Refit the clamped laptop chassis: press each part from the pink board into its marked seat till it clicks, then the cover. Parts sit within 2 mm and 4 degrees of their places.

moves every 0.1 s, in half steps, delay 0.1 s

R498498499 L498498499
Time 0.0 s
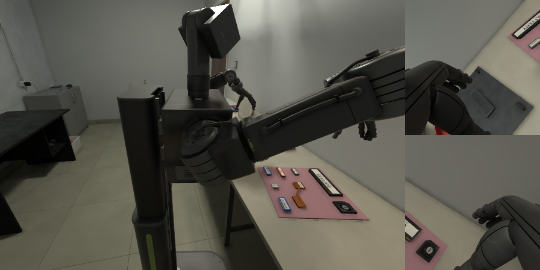C524 R626563392500600500600500503081t513490603i518589604m503590605r489590602l476588586e570510322 L560571502500600500400500497081t513510603i518411604m503410605r489410602l476412586e471561505

hold
Li501500500r500509501l500502501
Lm501500500r500536496l502520506
Li502500500m502500500r502554473l505545497
Lr502545457l506552474
Lr502522461l504535460
Lr501504479
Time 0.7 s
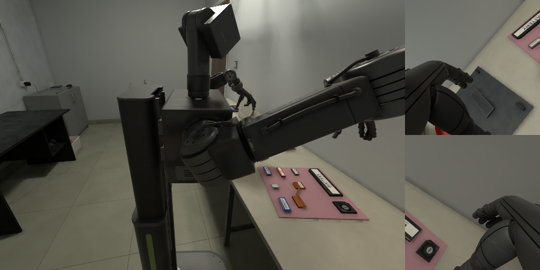C524 R626563393500600500600500503081t513490603i518589604m503590605r489590602l476588586e570510322 L560571502500600500400500497081t513510603i519411604m505410605r491463579l480456584e471561505

Ll500501487
Ll501500498
Lr500499497l500499498
L501502496l500499497
L502506493496500499500r500500498
L508512492493498498500r500500499e508514500
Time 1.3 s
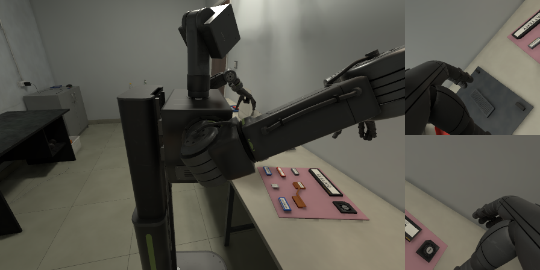C524 R626563393500600500600500503081t513490603i518589604m503590605r489590602l476588586e570510322 L561571501500600499400500497081t513511603i520411604m505410605r492466556l482467550e471561505

L512516489489498497500e510524500
L517522487487496497500e516534500
L524528482483498496500e525536500
L531534476479498497500e527540500
L537536468476498496500e535540500
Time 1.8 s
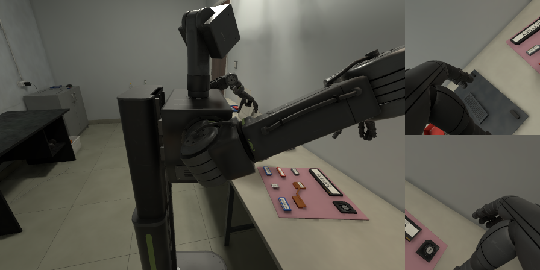C524 R626563393500600500600500503081t513490603i518589604m503590605r489590602l476588586e570510322 L564575499502600491400501495081t513511603i520411604m505410605r492466556l482467550e473565505

L544540460474498496500e539546499
L552540450474500496500e547548499
L557540440472502497500e555550497
L565538430472504497500e563550495
L571536421472506497500e571546495
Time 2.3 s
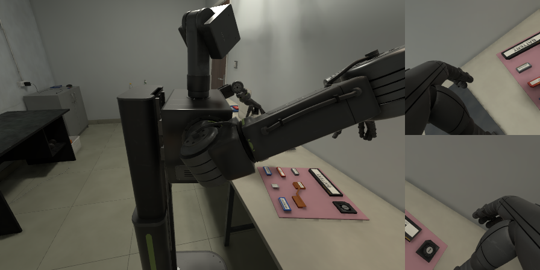C524 R626563393500600500600500503081t513490603i518589604m503590605r489590602l476588586e570510322 L575584490504596473400502495081t513511603i520411604m505410605r492466556l482467550e481574505

L574532409475508498500e581544492
R497500497 L578526398475512498500e587538493
L578520390477512499500e595530491
L576514382482514500500e598520490
L573508379485516499500e602510489
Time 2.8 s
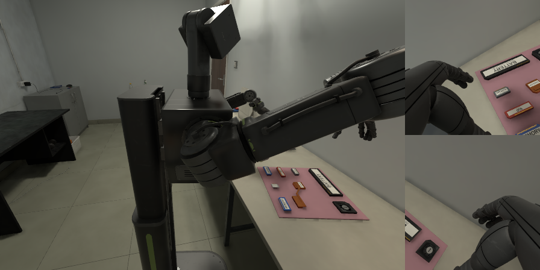C524 R626563392500600500600500503081t513490603i518589604m503590605r489590602l476588586e570510322 L590590470501590456400502501081t513511603i520411604m505410605r492466556l482467550e497582504

L568504376490518500500e604500487
L564502377496518501500e604488487
L557500381500516502500e604476487
L551498389504514501500e598464488
L543498399510512500500e590452490
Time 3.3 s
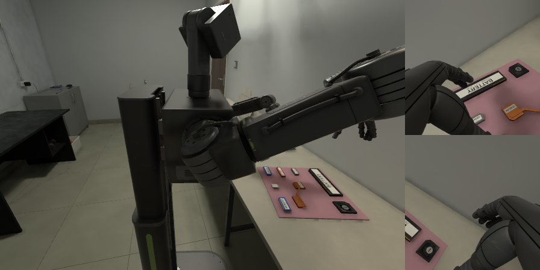C524 R626563392500600500600500503081t513490603i518589604m503590605r489590602l476588586e570510322 L605591444493588453401500514081t513511603i520411604m505410605r492466556l482467550e522580501

L538500412515510501500e584442490
L534502428518508500500e578434489
L530504445520506499500e566428492
L528506462524502498500e558424492
L526506481526498498500e549420492
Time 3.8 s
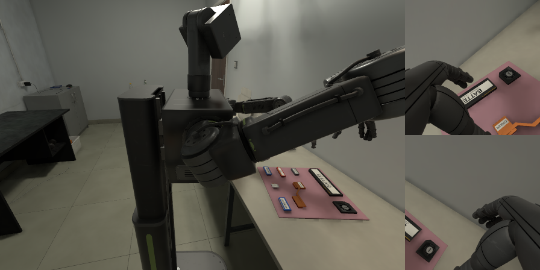C524 R626563392500600500600500503081t513490603i518589604m503590605r489590602l476588586e570510322 L612592430491593465402497519081t513511603i520411604m505410605r492466556l482467550e538567499

L526506498528496497500e541420492
L524504513528492495500e530422495
L523504525526490496500e520424497
L521500534525490494500e516426496
Re503502503 L521498542523488494500e509432496
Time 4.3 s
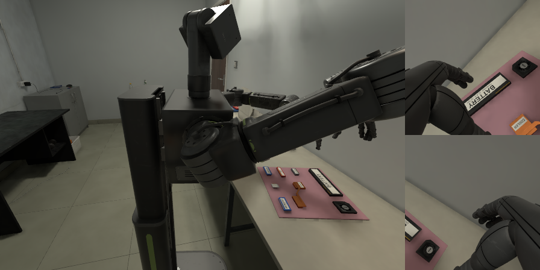C524 R626563392500600500600500503081t513490603i518589604m503590605r489590602l476588586e570510322 L617594432494598481401497515081t513511603i520411604m505410605r492466556l482467550e543554498

L519494545521488495500e507438494
L516494548519488495500e503444495
L513492546517488496500e501454496
L511492543516490496500e499458496
L507492535514492497500e499466496
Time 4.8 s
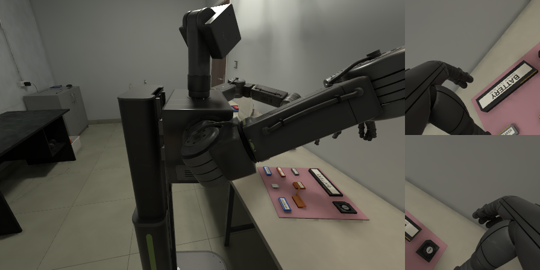C524 R626563392500600500600500503081t513490603i518589604m503590605r489590602l476588586e570510322 L621593442498600494400498506081t513511603i520411604m505410605r492466556l482467550e543542498

L505492528510494498500e498476499
L503494520508494498500e500484498
hold
hold
hold
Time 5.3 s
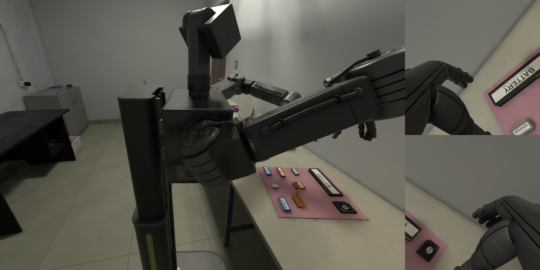C524 R626563392500600500600500503081t513490603i518589604m503590605r489590602l476588586e570510322 L622592448500600500400500502081t513511603i520411604m505410605r492466556l482467550e543537498

L498498499
hold
hold
hold
hold
L497496495
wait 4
L498520499500500498500t500495501i500508501m500506500
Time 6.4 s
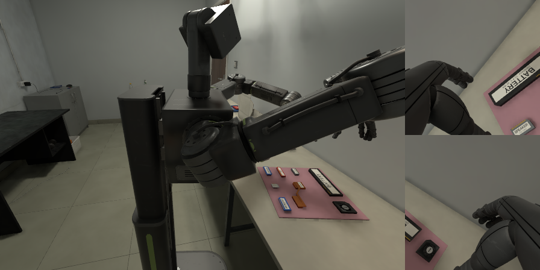C524 R626563392500600500600500503081t513490603i518589604m503590605r489590602l476588586e570510322 L622592447500600500400500502081t513511603i520411604m505410605r492466556l482467550e543537498

L498544499t500489501i500514501m500511500
L496580499t500489501i500514501m500512500
L498604499t500487500i500511500m500512500
L498622499t500488500i500511500m500512500e522544488
L497626497t500488500i500511500m500512500e525548486
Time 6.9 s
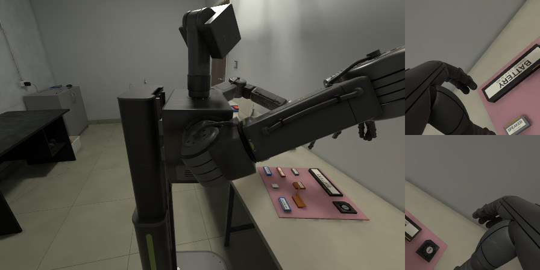C524 R626563392500600500600500503081t513490603i518589604m503590605r489590602l476588586e570510322 L622607448500600500400500502054t513495604i520429606m505427605r492466556l482467550e545543497

L497608497t500495500i500502500m500502500e523540484
L495584497t501479497i499509499m500509498r500500498l500500499
L495550497t500497500i500502500m500504500r500501500l501500500
Lt500498500m500502500r500500501
L498506499m500500501r500500501l500500501
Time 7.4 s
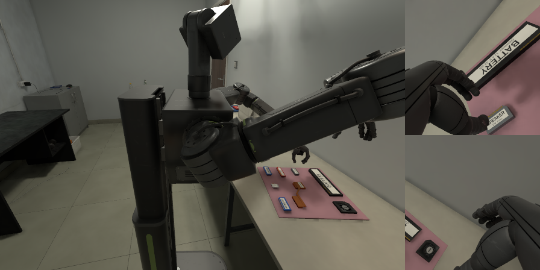C524 R626563392500600500600500503081t513490603i518589604m503590605r489590602l476588586e570510322 L622624447500600500400500502032t513482604i519438605m505436605r492467555l482467550e547549495

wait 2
Lm500501500
L498506499
L498520500
L496538501
L496552501
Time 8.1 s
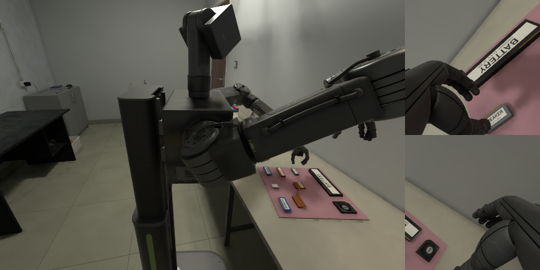C524 R626563392500600500600500503081t513490603i518589604m503590605r489590602l476588586e570510322 L622626448500600500400500502034t513484604i520437606m505437605r492466556l482467550e548551495

L496554501500502500500
L496548501
L496534499
hold
L498506499
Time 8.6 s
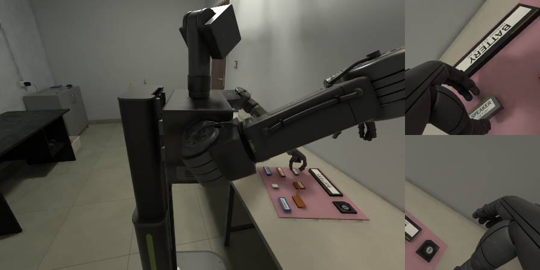C524 R626563392500600500600500503081t513490603i518589604m503590605r489590602l476588586e570510322 L622636448500600500400500503034t513484604i520437606m505437605r492466556l482467550e549556494

hold
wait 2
L498500499
L497504497500498500500
L497508497
L499510496
